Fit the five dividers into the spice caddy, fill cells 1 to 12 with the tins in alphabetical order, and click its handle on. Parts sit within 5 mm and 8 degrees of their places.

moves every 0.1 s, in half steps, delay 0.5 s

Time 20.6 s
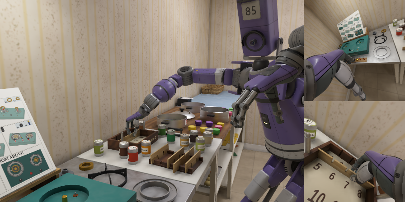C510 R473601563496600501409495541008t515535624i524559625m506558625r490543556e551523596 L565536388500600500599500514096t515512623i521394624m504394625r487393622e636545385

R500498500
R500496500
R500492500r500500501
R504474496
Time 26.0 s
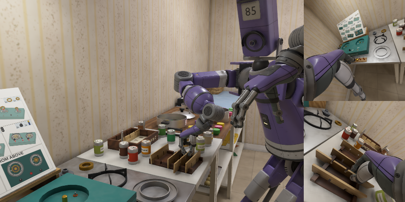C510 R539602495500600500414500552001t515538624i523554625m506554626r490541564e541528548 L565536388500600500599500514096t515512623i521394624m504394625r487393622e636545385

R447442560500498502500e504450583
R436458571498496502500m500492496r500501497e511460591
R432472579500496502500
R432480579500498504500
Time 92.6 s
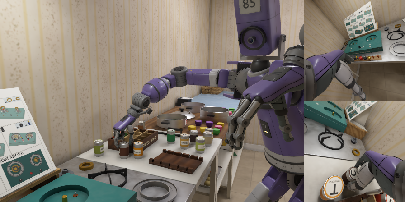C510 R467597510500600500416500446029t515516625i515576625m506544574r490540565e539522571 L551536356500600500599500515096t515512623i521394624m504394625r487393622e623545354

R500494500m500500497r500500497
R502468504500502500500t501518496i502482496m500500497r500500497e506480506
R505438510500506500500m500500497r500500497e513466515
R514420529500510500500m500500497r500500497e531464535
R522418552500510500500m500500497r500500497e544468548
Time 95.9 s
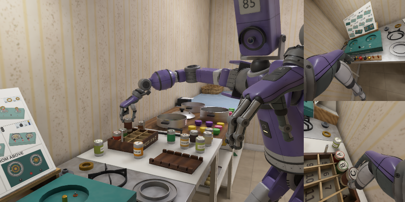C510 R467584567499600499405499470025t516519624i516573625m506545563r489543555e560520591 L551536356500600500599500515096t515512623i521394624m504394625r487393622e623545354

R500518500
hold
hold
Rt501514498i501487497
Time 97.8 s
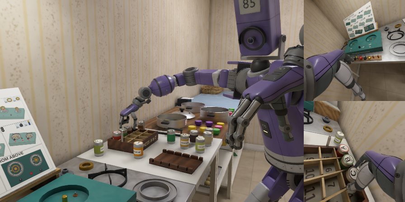C510 R467594567499600499405499470038t515511624i515583625m506544571r490540564e559524590 L551536356500600500599500515096t515512623i521394624m504394625r487393622e623545354

R461474435500512500500
R450486420502516500500
R446490416502516500500
R448494418500516500500e437484435
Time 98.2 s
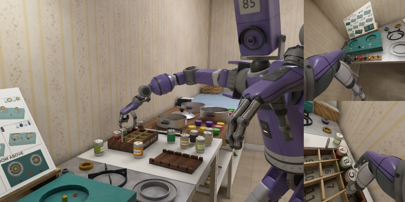C510 R466588565499600499404499471038t515511624i515583625m506544574r490540566e559521589 L551536356500600500599500515096t515512623i521394624m504394625r487393622e623545354

R450498418500516500500e441484429
R450500418500516500500
R450506418500516500500
R450508420500516500500
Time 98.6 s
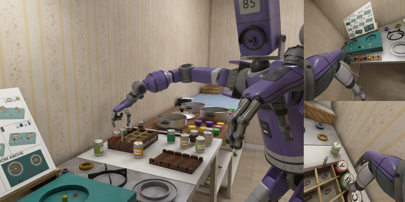C510 R456584549499600500402499481038t515511624i515583625m506544574r490540566e548518580 L551536356500600500599500515096t515512623i521394624m504394625r487393622e623545354

R452512424500516500500
R462522441500512502500
R477530460502508502500
R489520481
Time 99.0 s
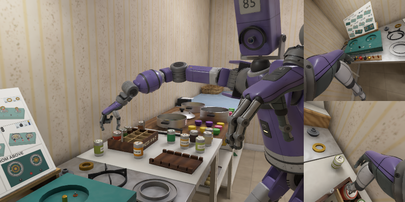C510 R445584531500600500400500494038t515511624i515583625m506544574r490540566e535517564 L551536356500600500599500515096t515512623i521394624m504394625r487393622e623545354

R496508494500502500500
hold
hold
hold
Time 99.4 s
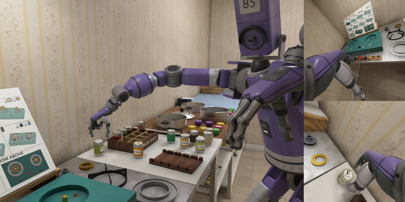C510 R437589518500600500400500503038t515511624i515583625m506544574r490540566e528522547 L551536356500600500599500515096t515512623i521394624m504394625r487393622e623545354

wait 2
R500516502
R500530502
R500532500
R498524498
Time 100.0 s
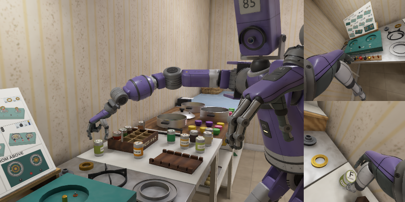C510 R436590517500600500400500504038t515511624i515583625m506544574r490540566e527522546 L551536356500600500599500515096t515512623i521394624m504394625r487393622e623545354

R500514500
hold
hold
R500500500
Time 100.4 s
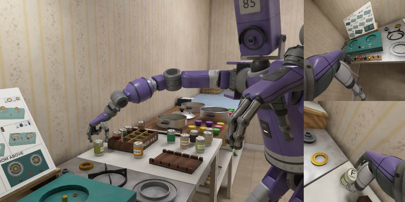C510 R436595517500600500400500504038t515511624i515583625m506544574r490540566e527525545 L551536356500600500599500515096t515512623i521394624m504394625r487393622e623545354

Rt500502500i500497500
Rt500508500i500492500
Rt500502500i500498500
Rt500507499i500493499m500500499r500500499
Rt500502500i500496500m500500501r500499500
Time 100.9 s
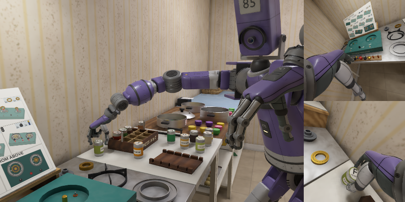C510 R436597517500600500400500504038t515511624i515583625m506544574r490540566e527527544 L551536356500600500599500515096t515512623i521394624m504394625r487393622e623545354

Rt500504500i500495500r500499500
Rt500501500i500499500m500500501
Rt500508499i501493499m500500498r500501498
Rt501515497i502486497m500500497r500500497
Rt501517497i502484497m500500497r500500497
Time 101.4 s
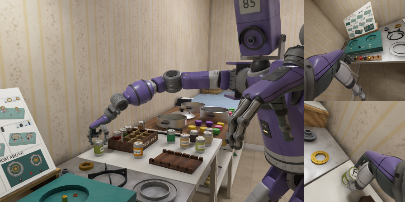C510 R436597517500600500400500504028t515517624i515576625m506544573r490540566e527527544 L551536356500600500599500515096t515512623i521394624m504394625r487393622e623545354

R500496502t501518497i501483497m500500497r500500497e500490500
R499474508500498500500t501517497i501483496m500500497r500500497
R499448518500494500500m500500497r500500497
R499436544500492500500m500500497r500500497
R503440566500490500500
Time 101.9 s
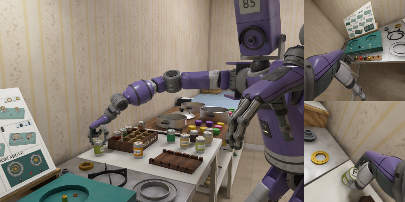C510 R436597517500600500400500504025t516519624i516574625m506544572r490540563e527527544 L551536356500600500599500515096t515512623i521394624m504394625r487393622e623545354

R506444581500488500500m500500497r500501497
R514450585500488500500
R524458584500488500500m500500497e531482563
R534464585500488500500m500501498r500501499e537480565
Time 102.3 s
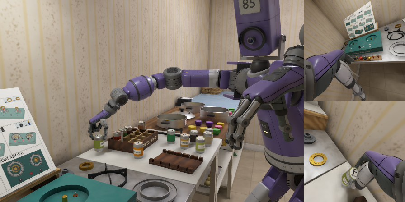C510 R436588522500600500400500500025t515519624i515573625m506544568r490540560e528521549 L551536356500600500599500515096t515512623i521394624m504394625r487393622e623545354

R542468583500490500500
R548472580500490498500
R556476577500488498500m500501499r500502499
R563482573498488500500
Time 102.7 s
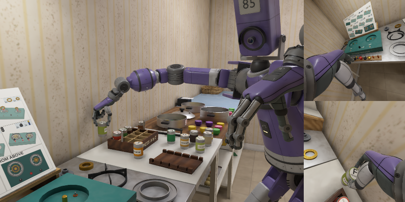C510 R439576540500600500400500491025t515519624i515573625m507544565r490541557e534518563 L551536356500600500599500515096t515512623i521394624m504394625r487393622e623545354

R567488569498488500500
R571492566500488498500
R570500559500490498500
R568512553500490498500
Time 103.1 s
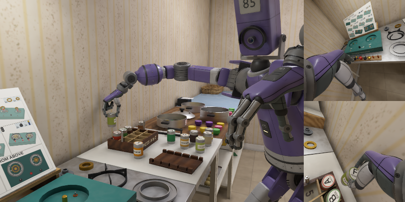C510 R450570558500600500402500483025t515519624i515573625m506545563r490542556e546516578 L551536356500600500599500515096t515512623i521394624m504394625r487393622e623545354

R551526536500492500500
R532536523500494500500
R513524509
hold
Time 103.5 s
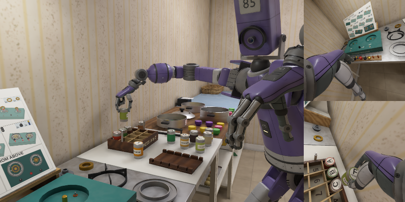C510 R465569573500600500403500474026t515519624i515573625m506546563r490544555e561518591 L551536356500600500599500515096t515512623i521394624m504394625r487393622e623545354

hold
hold
hold
hold
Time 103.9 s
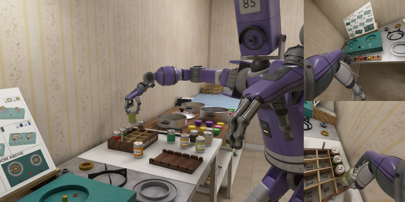C510 R473574579499600500405500470026t515519624i515573625m506546563r490544555e569521595 L551536356500600500599500515096t515512623i521394624m504394625r487393622e623545354

hold
R498518500498500498500
R498536500
R500540500e494498500
R500534500e498498498
R500526500
R500528500
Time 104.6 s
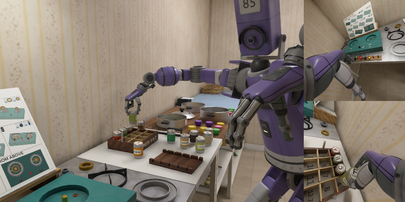C510 R473575578500600500405500470026t515519624i515573625m506546563r490544555e568521595 L551536356500600500599500515096t515512623i521394624m504394625r487393622e623545354

R500534500
R500540500
R500538500
R500530500
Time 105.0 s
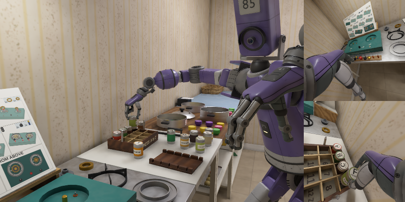C510 R473583578501600499405500470026t515519624i515573625m506546563r490544555e567522595 L551536356500600500599500515096t515512623i521394624m504394625r487393622e623545354

R500518500
hold
hold
Rt500513498i502487498
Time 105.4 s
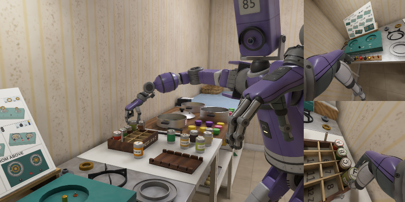C510 R473591578501600499405500470026t515519624i515573625m506546563r490544555e566524594 L551536356500600500599500515096t515512623i521394624m504394625r487393622e623545354

Rt500504499i501496499
Rt500499500i500501500
Rt500499500
Rt500498500i499502500
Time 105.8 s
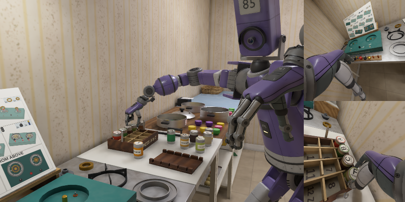C510 R473594578501600499405500470026t515519624i515573625m506546563r490544555e565524594 L551536356500600500599500515096t515512623i521394624m504394625r487393622e623545354

Rt500498500i500502500
Rt500495500i500506500m500499502r500499502
Rt500494500i500506500m500499505r500499505
Rt500496500i500505500m500500506r500499505
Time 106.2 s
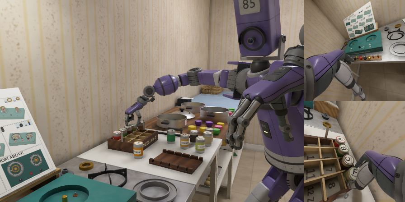C510 R473594578501600499405500470028t515517624i515575625m506546563r490544555e565524594 L551536356500600500599500515096t515512623i521394624m504394625r487393622e623545354

Rm500500506r500499505
Rm500500505r500499505
Rm500499505r500499504
Rr500499503
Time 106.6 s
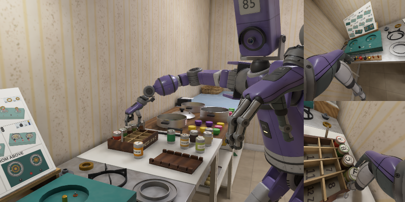C510 R473594578501600499405500470035t515513624i515580625m506545565r490543558e565524594 L551536356500600500599500515096t515512623i521394624m504394625r487393622e623545354

R500496500r500499502
R500490500
R502472500500498500500
R506456494500494500500
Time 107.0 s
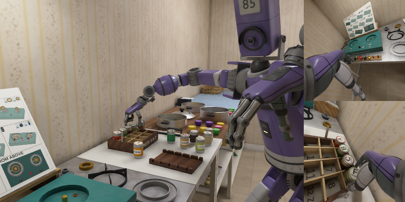C510 R473594578501600499405500470038t515511624i515582625m506544572r490541564e565524594 L551536356500600500599500515096t515512623i521394624m504394625r487393622e623545354

R522450476500484500500
R542450455500474500500
R555462442500470500500
R561472434500470500500
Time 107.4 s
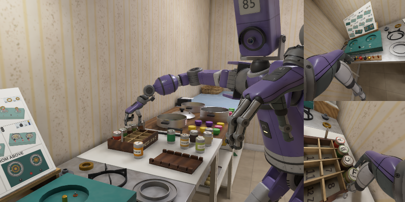C510 R473591578501600499405500469037t515511624i515582625m506544574r490540566e566524594 L551536356500600500599500515096t515512623i521394624m504394625r487393622e623545354

R563482433500470500500
R561488436500472500500
R555490442498474498500
R542494455498480498500
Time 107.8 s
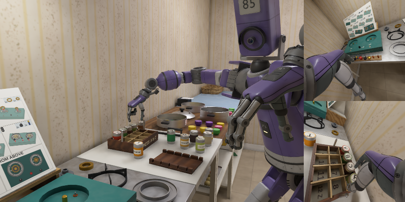C510 R481581570500600500411500454037t515511624i515582625m506544574r490540566e573523597 L551536356500600500599500515096t515512623i521394624m504394625r487393622e623545354

R524498474498488498500
R507500492
hold
R500502500500500500500
